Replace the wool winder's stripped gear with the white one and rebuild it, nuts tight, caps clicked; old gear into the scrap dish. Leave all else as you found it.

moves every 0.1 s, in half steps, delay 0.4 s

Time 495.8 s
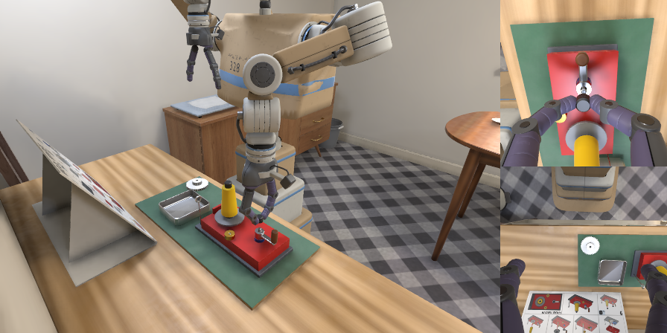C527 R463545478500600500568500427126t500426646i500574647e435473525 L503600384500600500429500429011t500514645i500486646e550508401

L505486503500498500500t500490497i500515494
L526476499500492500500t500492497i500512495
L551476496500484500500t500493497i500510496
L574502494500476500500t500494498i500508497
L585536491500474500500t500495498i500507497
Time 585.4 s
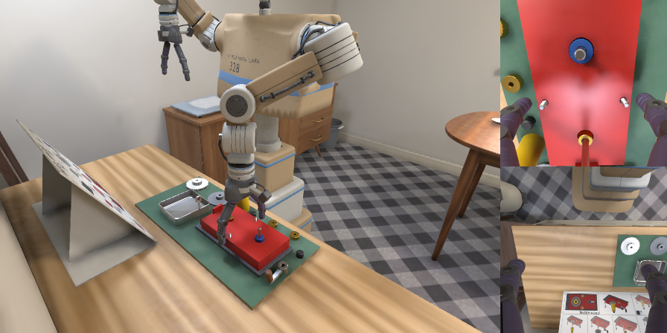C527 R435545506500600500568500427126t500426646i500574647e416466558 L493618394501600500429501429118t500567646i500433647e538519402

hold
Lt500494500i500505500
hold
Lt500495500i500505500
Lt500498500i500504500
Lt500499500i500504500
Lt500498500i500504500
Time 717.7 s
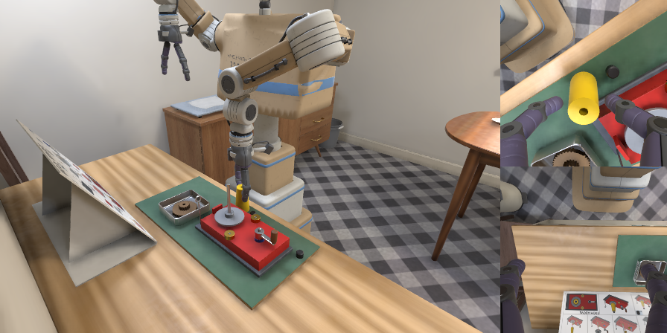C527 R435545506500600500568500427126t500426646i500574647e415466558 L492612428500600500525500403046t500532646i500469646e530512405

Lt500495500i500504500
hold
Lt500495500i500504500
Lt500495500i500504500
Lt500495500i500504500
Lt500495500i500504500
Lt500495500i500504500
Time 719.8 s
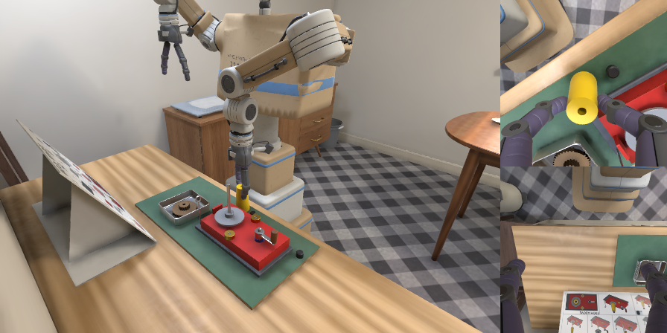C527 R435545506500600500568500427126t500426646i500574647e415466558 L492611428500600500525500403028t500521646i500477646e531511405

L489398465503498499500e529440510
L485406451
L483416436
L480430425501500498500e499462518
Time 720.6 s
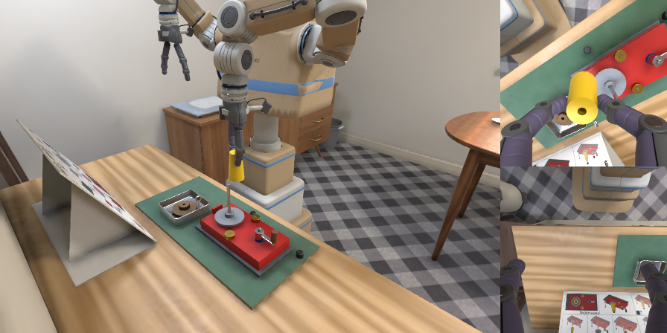C527 R435545506500600500568500427126t500426646i500574647e415466558 L488576414499600501526502403028t500521646i500477646e540489409

hold
hold
hold
hold
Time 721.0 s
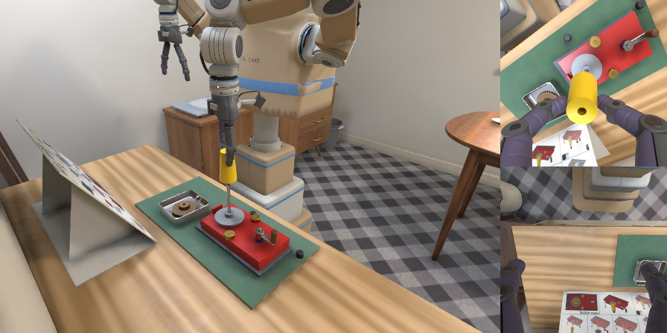C527 R435545506500600500569500427126t500426646i500574647e416466558 L484573402499600503526503403028t500521646i500477646e537488411

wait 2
L502498504
hold
L501498503
hold
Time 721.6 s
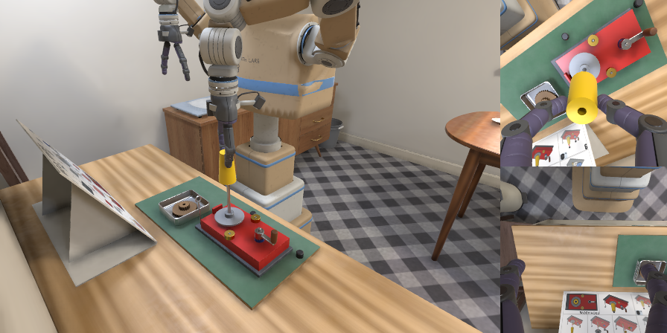C527 R435545506500600500568500427126t500426646i500574647e415466558 L485573402499600502526502403028t500521646i500477646e537487411

L501498503
L501504503
L501510503
L501510503
L501508503
L501510503
L501514503
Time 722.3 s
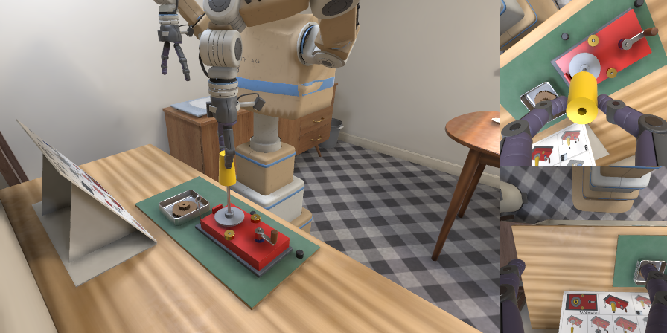C527 R435545506500600500568500427126t500426646i500574647e416466558 L484574402500600502526502403028t500521646i500477646e537488410

L503530502
L503548502
L501562503
L501568503
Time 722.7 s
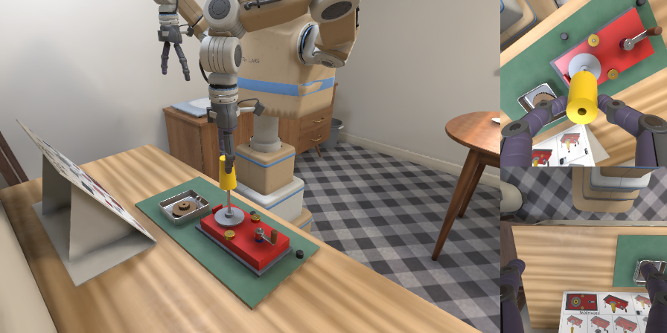C527 R435545506500600500568500427126t500426646i500574647e415466558 L484577402499600502526502403028t500521646i500477646e536490409

L501556503e488546488
L501536503
L501518503
hold
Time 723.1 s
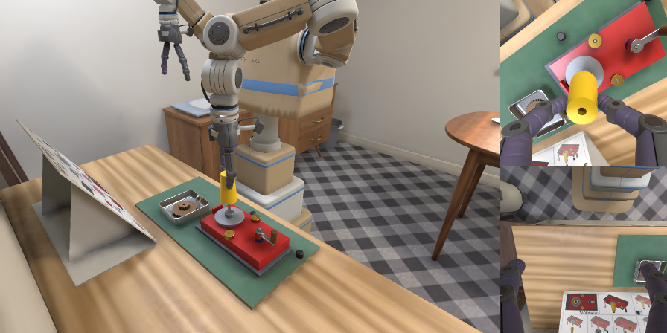C527 R435545506500600500568500427126t500426646i500574647e415466558 L485591402500600502526502403028t500521646i500477646e534498407

hold
hold
Lt500492498i500513496
Lt500497499i500505499
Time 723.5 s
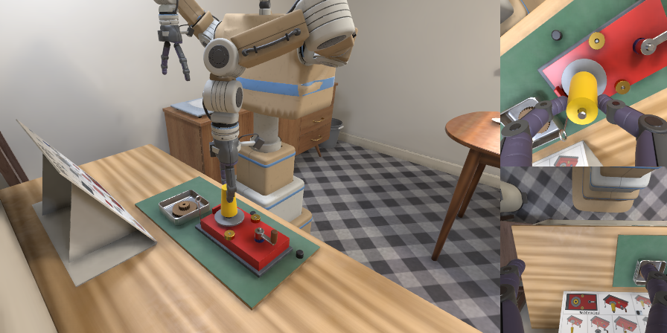C527 R435545506500600500569500427126t500426646i500574647e415466558 L485596402499600502526502403028t500521646i500477646e534502406

Lt500501500i500499500
Lt500503500i500497500
Lt500505500i500495500
hold
Lt500504500i500498500
hold
L502492504
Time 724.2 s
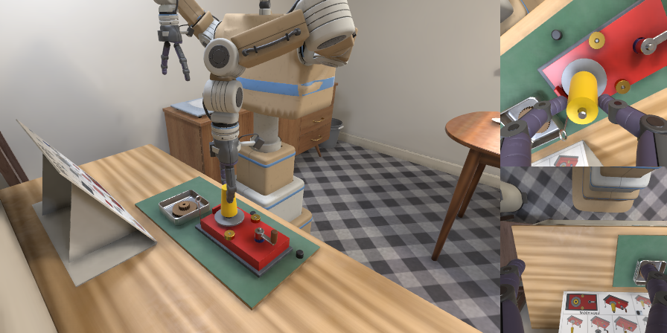C527 R435545506500600500568500427126t500426646i500574647e415466558 L484596402499600502526502403035t500525646i500474646e534502406

L501468503t500501500
L502446501i500499500
L502460504
L501484503
hold
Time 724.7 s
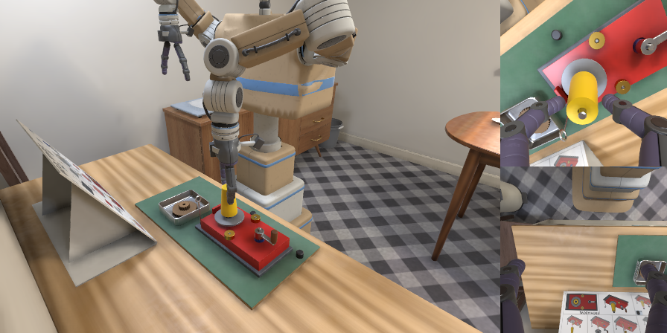C527 R435545506500600500568500427126t500426646i500574647e415466558 L485595402499600502526502403041t500529646i500472646e535501406

hold
L501494503t500495500i500504500
L504490505500498500500
L515490518500488500500t500495500i500504500
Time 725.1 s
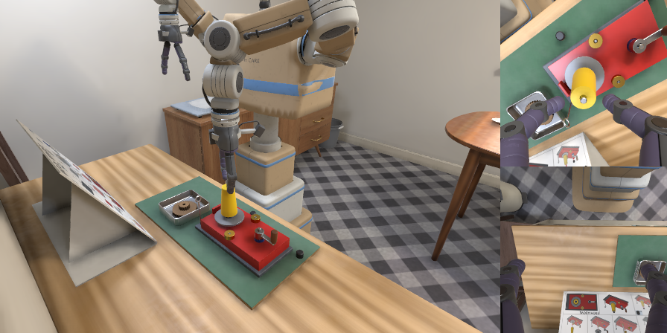C527 R435545506500600500568500427126t500426646i500574647e415466558 L484589402499600502526502403042t500529646i500471646e535498406

L529500534500474500500t500497500i500504500
L544528548498460499500t500496499i500505499
L551558554499452497500t500486495i500520493
L548574555499452497500t500495499i500507499
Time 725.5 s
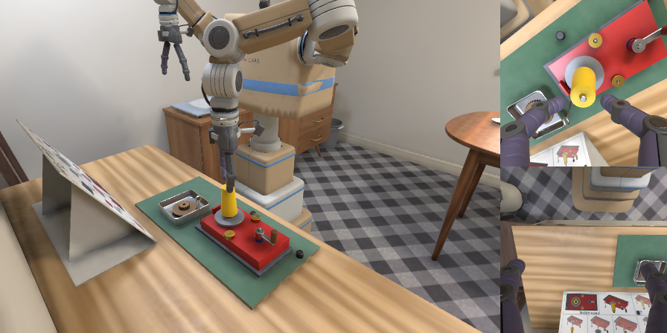C527 R435545506500600500568500427126t500426646i500574647e415466558 L485588403499600502528502404035t500525646i500474646e537498406

L544582550498458499500t500489497i500516495e506548487
L530574535500472500500t500508503i500490504
L516556519500484500500
L508530510500492500500i500488504
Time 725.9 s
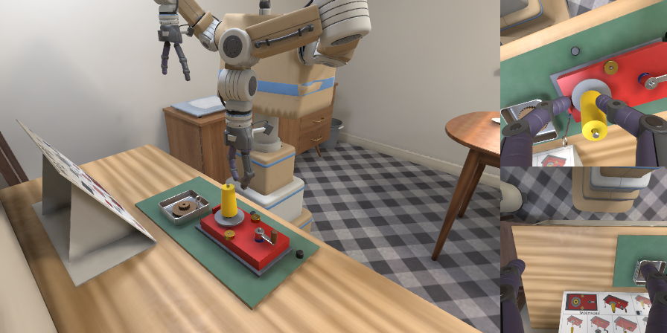C527 R435545506500600500568500427126t500426646i500574647e415466558 L494597413500600501555501417013t500516643i500486643e542505403

hold
hold
hold
hold
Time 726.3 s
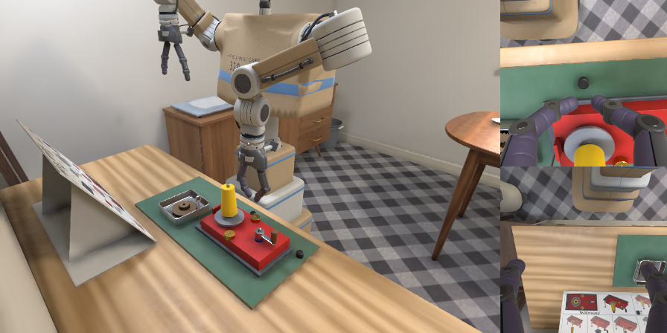C527 R435545506500600500568500427126t500426646i500574647e415466558 L500612419501600500570500429023t500521646i500481646e541513401

hold
hold
L500496500
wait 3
L501512503
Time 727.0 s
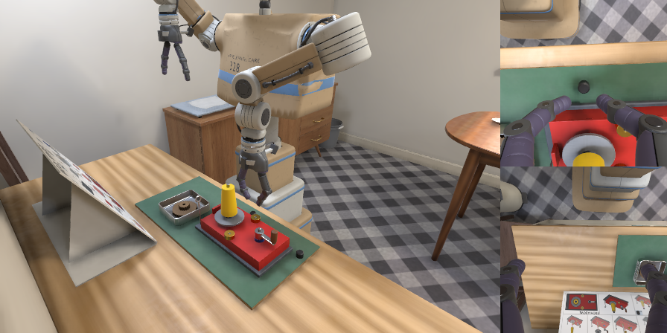C527 R435545506500600500568500427126t500426646i500574647e415466558 L500612419500600500570500429027t500522646i500478647e542513401

L501526503
L501538503
L501542503
L501536503
L501522503499500502500
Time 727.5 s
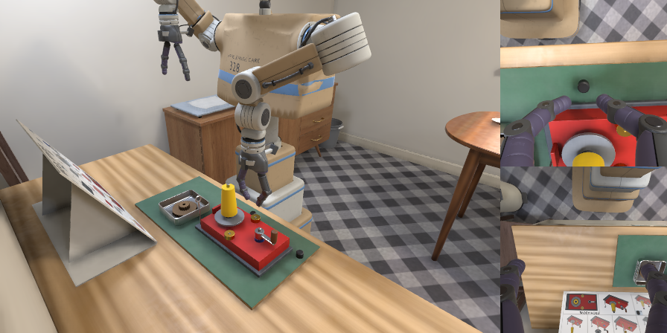C527 R435545506500600500568500427126t500426646i500574647e415466558 L500614419500600501570500429027t500522646i500478647e541515401

L501510503
hold
hold
Lt500495500i500505500
